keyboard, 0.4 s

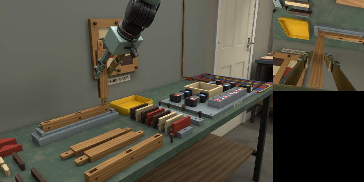R -150 195 1001, -49 70 52, -73 0 -68, 55. Base. Camera 412, -1 28 96, 100 3 0

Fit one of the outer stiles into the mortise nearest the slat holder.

> a4 r66 w4
